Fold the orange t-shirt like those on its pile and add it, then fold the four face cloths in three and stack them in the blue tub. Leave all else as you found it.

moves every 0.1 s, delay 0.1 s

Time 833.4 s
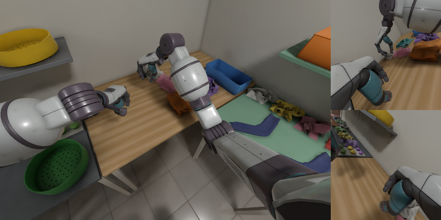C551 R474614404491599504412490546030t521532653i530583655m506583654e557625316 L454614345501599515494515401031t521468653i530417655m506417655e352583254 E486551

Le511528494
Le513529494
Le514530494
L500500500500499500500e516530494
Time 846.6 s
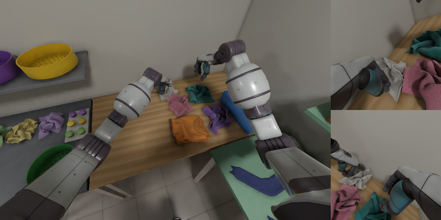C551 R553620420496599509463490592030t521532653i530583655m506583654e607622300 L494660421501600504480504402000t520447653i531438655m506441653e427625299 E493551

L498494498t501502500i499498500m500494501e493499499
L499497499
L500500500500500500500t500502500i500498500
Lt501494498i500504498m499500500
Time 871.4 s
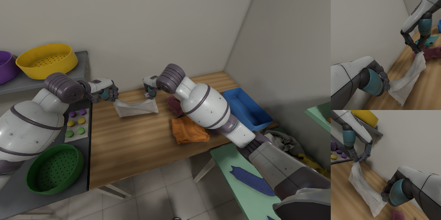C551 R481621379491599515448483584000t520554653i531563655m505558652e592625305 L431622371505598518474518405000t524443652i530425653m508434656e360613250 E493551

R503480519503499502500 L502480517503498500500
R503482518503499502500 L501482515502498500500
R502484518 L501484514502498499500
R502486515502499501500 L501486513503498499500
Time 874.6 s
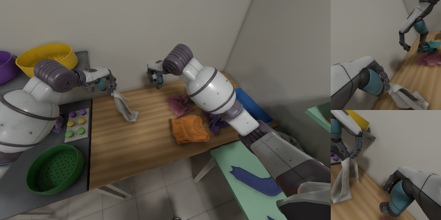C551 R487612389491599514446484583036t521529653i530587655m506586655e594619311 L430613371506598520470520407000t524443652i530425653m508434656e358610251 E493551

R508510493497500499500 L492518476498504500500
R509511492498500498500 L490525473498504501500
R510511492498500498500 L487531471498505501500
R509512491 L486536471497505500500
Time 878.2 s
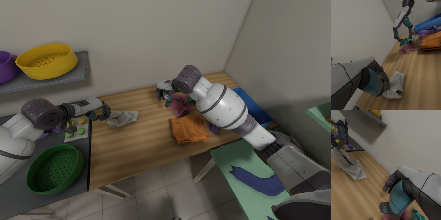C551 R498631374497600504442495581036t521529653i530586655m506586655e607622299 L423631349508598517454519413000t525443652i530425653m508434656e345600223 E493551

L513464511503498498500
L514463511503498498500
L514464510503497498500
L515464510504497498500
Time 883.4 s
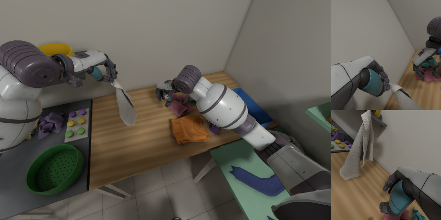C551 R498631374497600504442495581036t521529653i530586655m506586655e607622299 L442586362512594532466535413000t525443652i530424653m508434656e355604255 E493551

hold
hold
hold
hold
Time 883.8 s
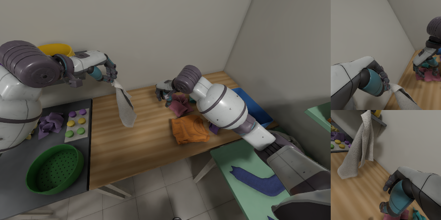C551 R498631374497600504442495581036t521529653i530586655m506586655e607622299 L442586362512594532466535413000t525443652i530424653m508434656e355604255 E493551

hold
hold
hold
hold
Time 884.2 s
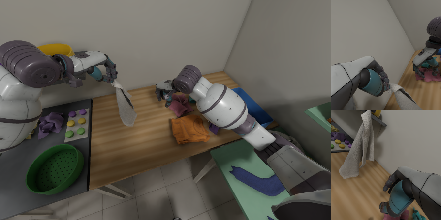C551 R498631374497600504442495581036t521529653i530586655m506586655e607622299 L442586362512594532466535413000t525443652i530424653m508434656e355604255 E493551

hold
hold
hold
hold
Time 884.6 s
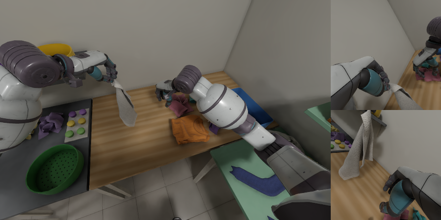C551 R498631374497600504442495581036t521529653i530586655m506586655e607622299 L442586362512594532466535413000t525443652i530424653m508434656e355604255 E493551

hold
hold
hold
hold
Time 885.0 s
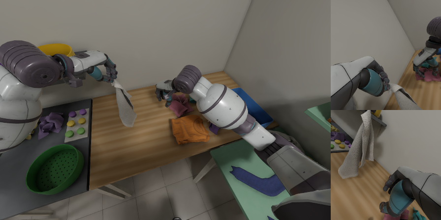C551 R498631374497600504442495581036t521529653i530586655m506586655e607622299 L442586362512594532466535413000t525443652i530424653m508434656e355604255 E493551

hold
hold
hold
hold
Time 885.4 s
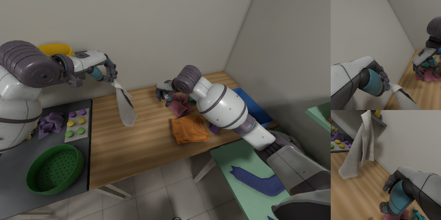C551 R498631374497600504442495581036t521529653i530586655m506586655e607622299 L442586362512594532466535413000t525443652i530424653m508434656e355604255 E493551

hold
hold
hold
R496499502498499502500t500498501i500502500m500502500
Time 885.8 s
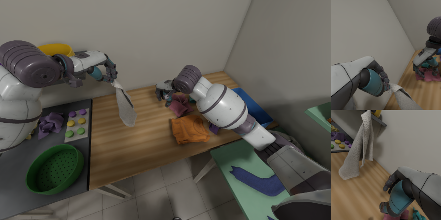C551 R498631374497600504442495581036t521529653i530586655m506586655e607622299 L442586362512594532466535413000t525443652i530424653m508434656e355604255 E493551

R492498504497498504500t500496501i500505500m500504500
R489498506496498506500i500504500m500504500
R487498507496498508500t500498500
R485498508495498509500
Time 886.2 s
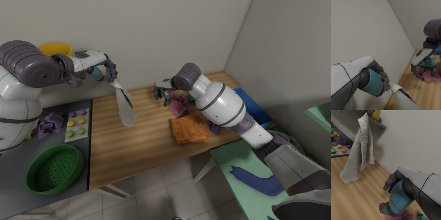C551 R493630376489599499440494580044t521526654i530590655m506590655e604623300 L442586362512594532466535413000t525443652i530424653m508434656e355604255 E493551

R483498508494497510500
R480497510493497512500
R477496511492496514500
R475497512491496514500
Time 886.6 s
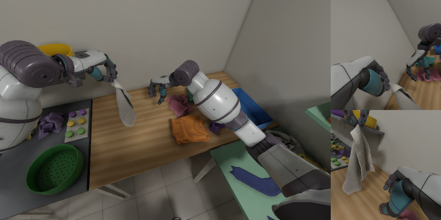C551 R484629379473595487437492577044t521526654i530590655m506590655e598625302 L442586362512594532466535413000t525443652i530424653m508434656e355604255 E493551

R474497513491496515500
R474497513491496516500
R474498512491496516500
R474498512491497515500
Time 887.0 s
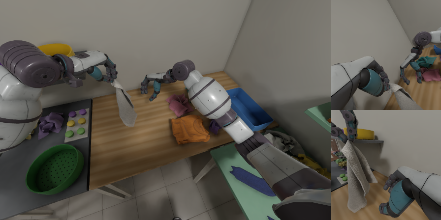C551 R472627384454584472434489574044t521526653i530590655m506590655e588628304 L442586362512594532466534413000t525443652i530424653m508434656e355604255 E493551

R475498511492497514500
R478498510493497512500
R481499509494497511500
R484499508494498510500
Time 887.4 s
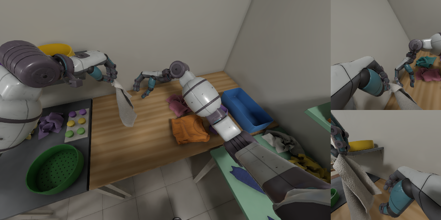C551 R462625388442571461433485572044t521526653i530590655m506590655e577630306 L442586362512594532466534413000t525443652i530424653m508434656e355604255 E493551

R486499507495498508500
R488499505496498506500
R490499504497499505500
R494500503498500503500
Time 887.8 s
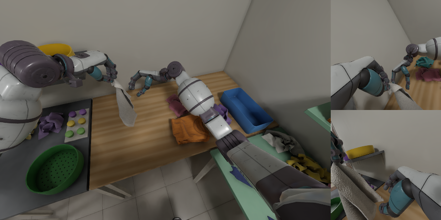C551 R457624390436562455432483571044t521526653i530590655m506590655e570630307 L442586362512594532466535413000t525443652i530424653m508434656e355604255 E493551

hold
hold
hold
hold
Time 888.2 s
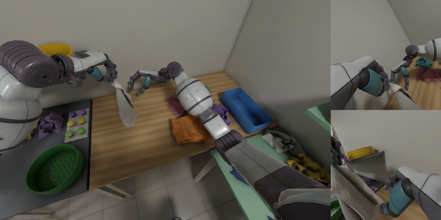C551 R456624390436561454432483572044t521526653i530590655m506590655e569630307 L442586362512594532466535413000t525443652i530424653m508434656e355604255 E493551

hold
hold
R497503497
R494506494
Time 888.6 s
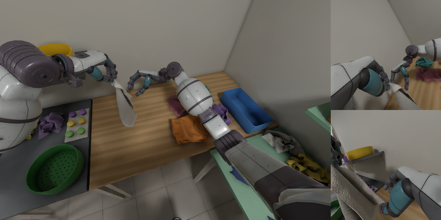C551 R456625390436561454433483572044t521526653i530590655m506590655e569630307 L442586362512594532466535413000t525443652i530424653m508434656e355604255 E493551

R489509491
R487511490
R485513488
R486513488
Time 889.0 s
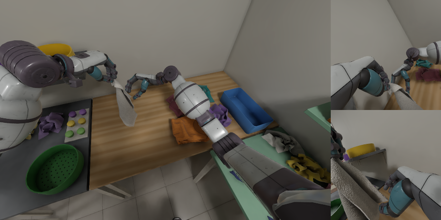C551 R451629386436561454433483572044t521526653i530590655m506590655e567633304 L442586362512594532466535413000t525443652i530424653m508434656e355604255 E493551

R488509490
R492506493
R496504496
hold
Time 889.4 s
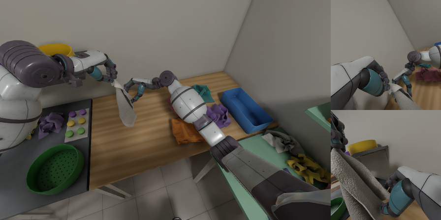C551 R447632383436561454433483572044t521526653i530590655m506590655e566635302 L442586362512594532466535413000t525443652i530424653m508434656e355604255 E493551

hold
hold
Rt500503500i500498500m500498500
Rt500507500i500495500m500494500
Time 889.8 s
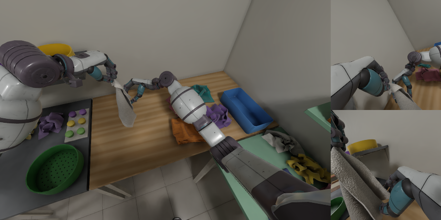C551 R447633383436561454433483572043t521526653i530590655m506590655e566635302 L442586362512594532466535413000t525443652i530424653m508434656e355604255 E493551

hold
Rt500506500i500495500m500494500
Rt500505500i500495500m500494500
Rt500504500i500495500m500494500
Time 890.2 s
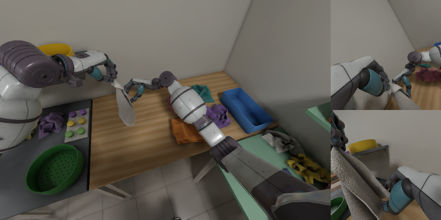C551 R447633383436561454433483572028t521534654i530583655m506582655e566635302 L442586362512594532466535413000t525443652i530424653m508434656e355604255 E493551

Rt500504500i500495500m500494500
Rt500505500i500495500m500494500
Rt500505500i500495500m500494500
Rt500505500i500495500m500494500
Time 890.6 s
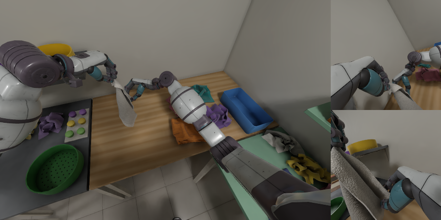C551 R447633383436561454433483572016t521539654i530577655m506575655e566635302 L442586362512594532466535413000t525443652i530424653m508434656e355604255 E493551

Rt500505500i500495500m500494500
Rt500505500i500495500m500494500
Rt500505500i500494500m500494500
Rt500506500i500494500m500494500
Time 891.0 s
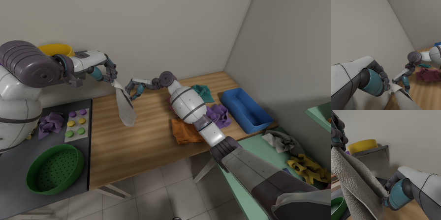C551 R447633383436561454433483572003t522545654i530571655m506567655e566635302 L442586362512594532466535413000t525443652i530424653m508434656e355604255 E493551

Rt500506500i500494500m500494500
Rt500506499i500494499m500495499
Rt500508499i500493499
Rt500510497i499493498m501496498
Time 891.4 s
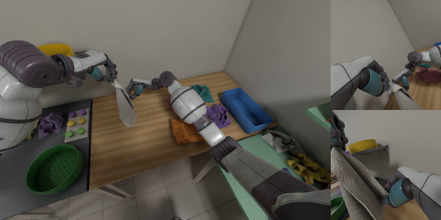C551 R447633383436561454433483572000t522547655i530567656m505563655e566635302 L442586362512594532466535413000t525443652i530424653m508434656e355604255 E493551

Rt502524492i499485494m501491496
Rt504536484i498477489m501487493
Rt504539482i498474488m501486493
hold
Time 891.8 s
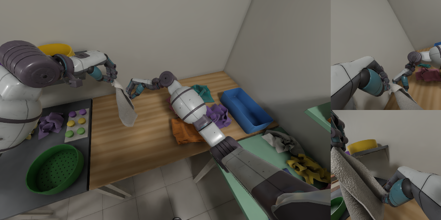C551 R447633383436561454433483572000t522550654i533566655m504560654e566635302 L442586362512594532466535413000t525443652i530424653m508434656e355604255 E493551

hold
hold
hold
hold
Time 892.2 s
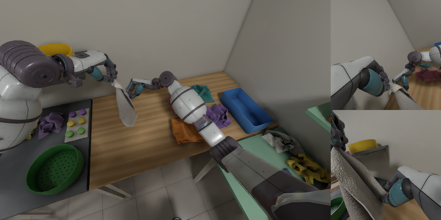C551 R447633383436561454433483572000t522550654i532566655m504559654e566635302 L442586362512594532466535413000t525443652i530424653m508434656e355604255 E493551

hold
hold
hold
hold
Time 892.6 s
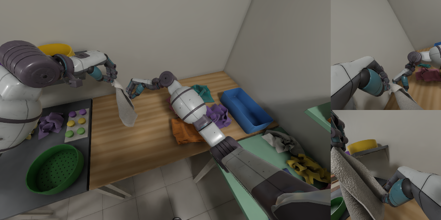C551 R447633383436561454433483572000t522550654i532566655m504559654e566635302 L442586362512594532466535413000t525443652i530424653m508434656e355604255 E493551

hold
hold
hold
hold
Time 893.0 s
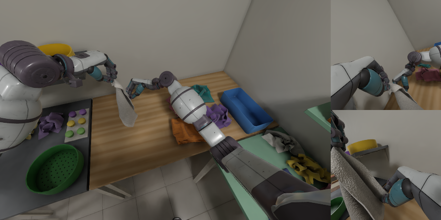C551 R447633383436561454433483572000t522550654i532566655m504559654e566635302 L442586362512594532466535413000t525443652i530424653m508434656e355604255 E493551

R507497501502501499500 L499500502499500500500
R515494501503503498500 L497501504
R521491501503505497500 L497502506499499500500
R524490501504506495500 L497503506
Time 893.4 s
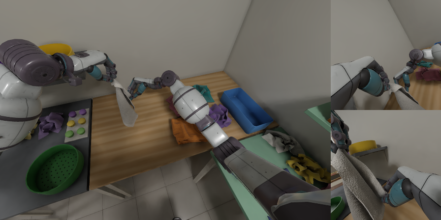C551 R452631383436564459435482574000t522550654i532566655m504559654e571635300 L441586363512594531466533412000t525443652i530424653m508434656e356604256 E493551

R527486501505507494500 L496503507499498501500
R530483501506507494500 L495504508498498501500
R531480500507508493500 L495505509498498501500
R530477499507510492500 L495505510498498501500
